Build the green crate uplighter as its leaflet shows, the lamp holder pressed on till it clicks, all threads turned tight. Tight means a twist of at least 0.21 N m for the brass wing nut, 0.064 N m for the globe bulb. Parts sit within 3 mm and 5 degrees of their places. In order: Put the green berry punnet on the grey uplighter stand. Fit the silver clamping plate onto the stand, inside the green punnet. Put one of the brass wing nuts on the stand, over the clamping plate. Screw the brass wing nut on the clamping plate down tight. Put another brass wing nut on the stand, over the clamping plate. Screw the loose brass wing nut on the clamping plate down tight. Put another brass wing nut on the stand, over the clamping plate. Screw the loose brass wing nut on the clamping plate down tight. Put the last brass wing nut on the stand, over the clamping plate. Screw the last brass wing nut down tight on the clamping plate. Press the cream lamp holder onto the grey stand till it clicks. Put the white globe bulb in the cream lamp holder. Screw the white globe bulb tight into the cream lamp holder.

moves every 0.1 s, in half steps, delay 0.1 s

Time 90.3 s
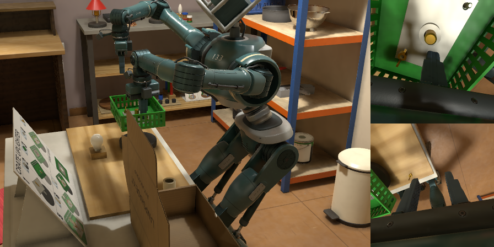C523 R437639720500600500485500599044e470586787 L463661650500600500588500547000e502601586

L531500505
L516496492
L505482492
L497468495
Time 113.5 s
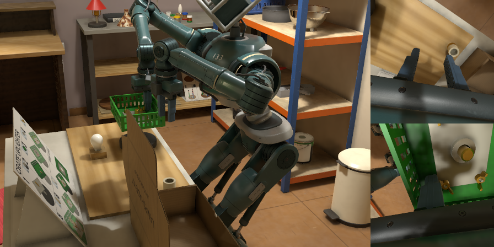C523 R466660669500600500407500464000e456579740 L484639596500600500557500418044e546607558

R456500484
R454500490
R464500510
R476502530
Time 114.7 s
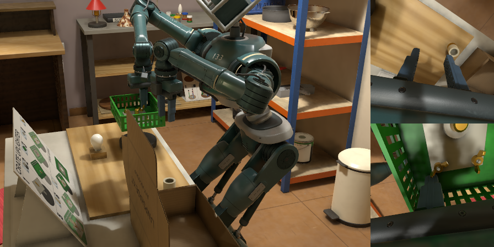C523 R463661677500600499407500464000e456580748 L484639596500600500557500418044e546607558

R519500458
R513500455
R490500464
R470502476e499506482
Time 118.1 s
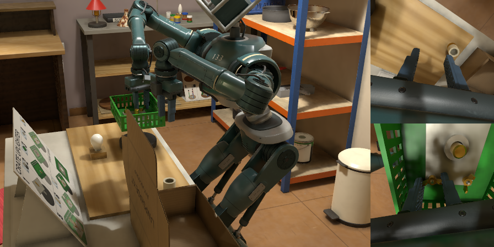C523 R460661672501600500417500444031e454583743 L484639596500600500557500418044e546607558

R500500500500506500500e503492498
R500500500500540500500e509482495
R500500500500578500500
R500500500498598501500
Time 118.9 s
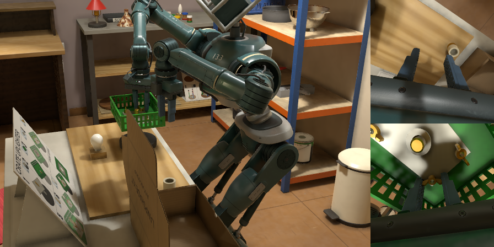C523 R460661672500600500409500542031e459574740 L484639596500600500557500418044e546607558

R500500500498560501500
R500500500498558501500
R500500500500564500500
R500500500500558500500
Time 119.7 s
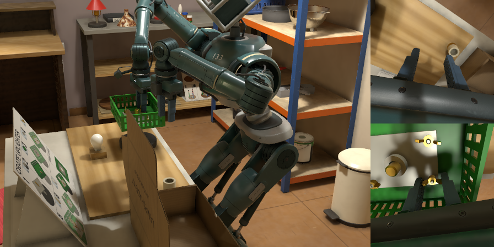C523 R460661672500600500455500589031e464569736 L484639596500600500557500418044e546607558

R500500500500502500513
hold
hold
hold
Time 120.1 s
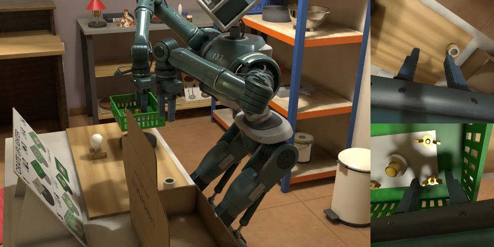C523 R460661672500600500456500590044e464569736 L484639596500600500557500418044e546607558

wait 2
R500490500 L502510487500500500514
R500476500 L502522473500498500500
R499456503e516484519 L505542446500494500500
R496438509e522478529 L508562423500494500500
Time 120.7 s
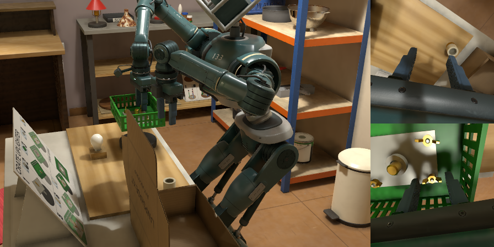C523 R460659672500600500456500590044e465568737 L485642594500600500558500418057e548608558

R492424526 L509578410500494500500
R485422549 L509586413500492500500
R473442576 L507588433
R467466597e501524607 L505586457498496501500
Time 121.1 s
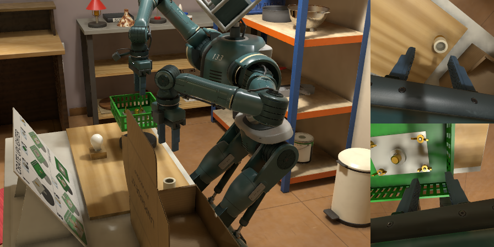C523 R458644677499600500456500590044e469564747 L487657576501600501562500421058e559615556

R462484609e487552619 L502570480
R462494611e494560615 L499552494
R463500613e505564606 L497530499
R463502610502500499500e514566597 L500514500
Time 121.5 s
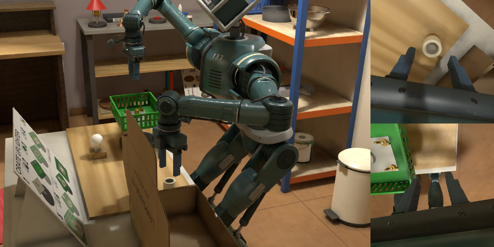C523 R450639699499600499456501590044e469572771 L487673570500600500563500422058e562619556

R468502594e513558576 L501504502
R476502573e509554558
R484502544
R491502524
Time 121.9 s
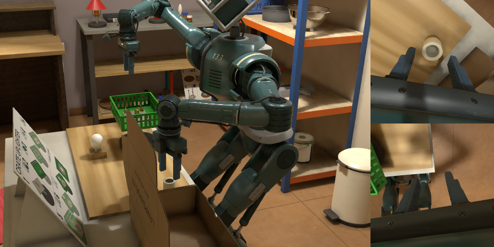C523 R443639719500600499455501590044e471585789 L487675570500600500563500422058e562619556

hold
hold
R500500500
hold
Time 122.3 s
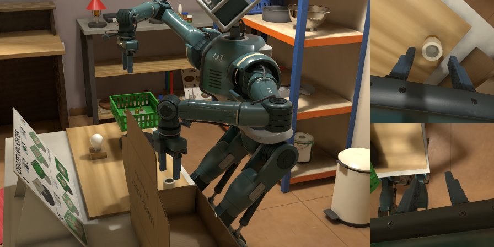C523 R442639722499600500455500590044e472587791 L487675570500600500563500422058e562619556

hold
L499508498
L499518498
L500536500
L500546500
L500546500
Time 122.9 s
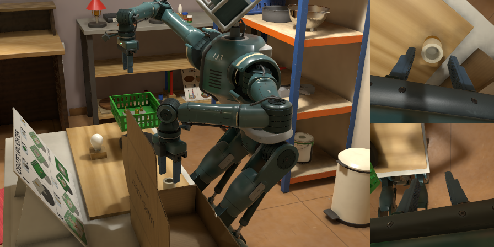C523 R442639722499600500455500590044e472587791 L487679570500600500563500422058e562620556

L499536498
L500520500
L500508500
hold
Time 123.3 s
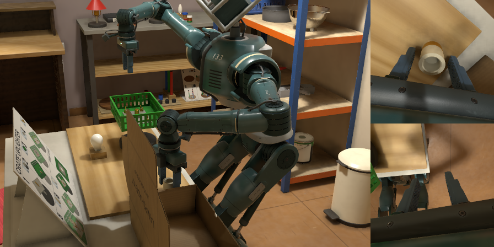C523 R442639722499600500455500590044e472587791 L487687570500600500563500422058e561622556

hold
L500500500500500500470
hold
hold
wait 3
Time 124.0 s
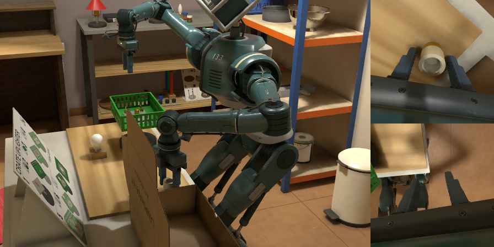C523 R442639722499600500455500590044e472587791 L487687570500600500563500422050e561622556

hold
hold
hold
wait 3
L496490512
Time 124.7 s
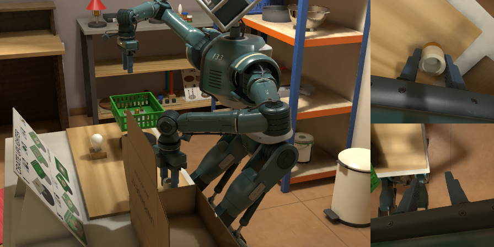C523 R442639722499600500455500590044e472587791 L487687570500600500563500422039e561622556

L490478527
L480456552
Re501500502 L471438573e453480503
L463422594e436468506
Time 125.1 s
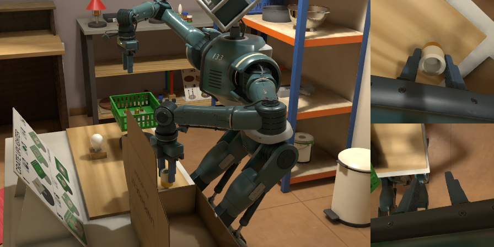C523 R442639722499600500455500590044e472587791 L483678580500600500563500422039e555620556

L459412604e417468513
L458406609e409466519
L458410609e405458529
L458410609e404448541
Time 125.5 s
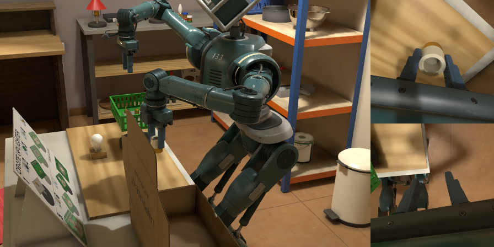C523 R442639722499600500455500590044e472587791 L474659603500600499563499423039e536612560

L458408609502502499500
R500500500 L458418609
L456436610
L456472610
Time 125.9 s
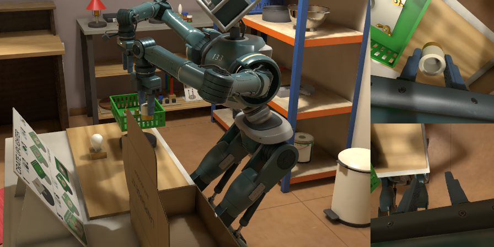C523 R442639722499600500455500589044e472588791 L466643624501600500563499422039e521603569

L459506606
L464528592
L470534574e452504552
L481526546e471502534
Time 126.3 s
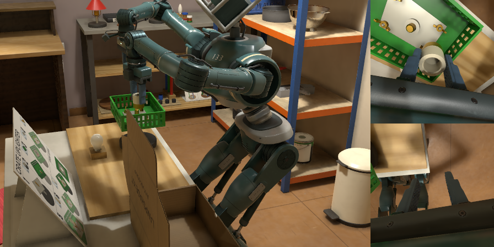C523 R442639722499600500455500590044e472588791 L458644645501600499563499422039e504600584

L491512524
L496502509
hold
hold
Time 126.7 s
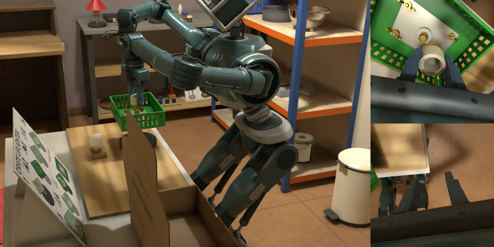C523 R442639722499600500455500589044e472587791 L456647650500600500563500422039e500600589

L499500510
L498502520
L499510529
L500516531503500501500
L499516522
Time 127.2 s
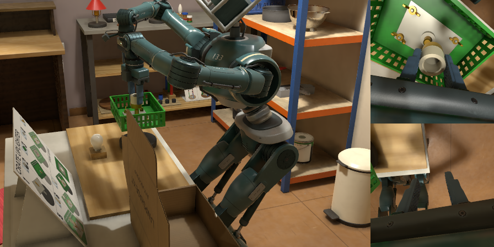C523 R442639722499600500455500590044e472587791 L455648654500600500563500422039e498600591

L499512510
hold
L500502500
hold
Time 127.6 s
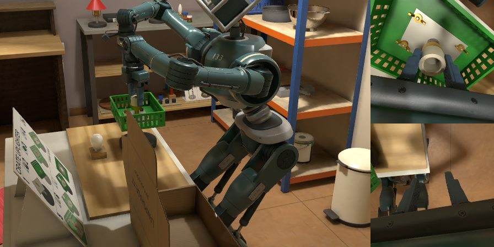C523 R442639722499600500455500590044e472587791 L455650657500600501563501422039e497602593

hold
L500502500
L500508500
L502512499
L500510500
L499510498
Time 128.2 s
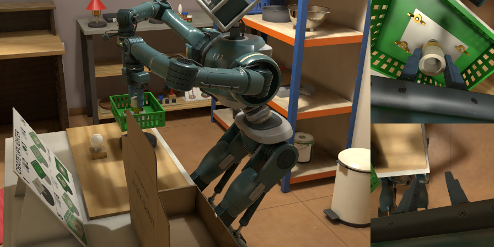C523 R442639722499600500455500590044e472587791 L455652657500600501563501422039e497602592

L499512498
L499516498
L500518500
L499516498
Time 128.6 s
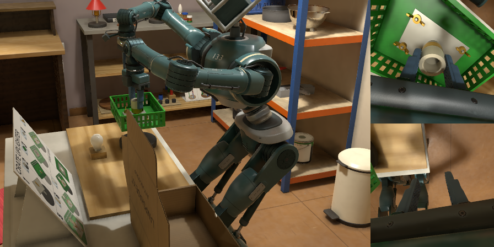C523 R442639722499600500455500590044e472587791 L455654657500600501563501422039e496603592

L499520498
L499522498
L499526498
L499530498
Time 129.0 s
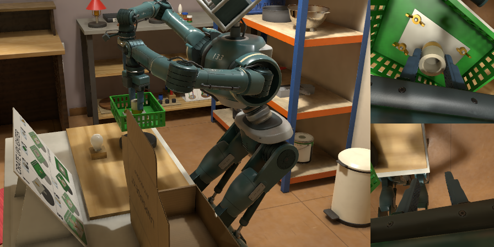C523 R443639722499600500455500589044e472587791 L455654657499600501563501422039e496604592

L499528498
L499528498
hold
L499530498
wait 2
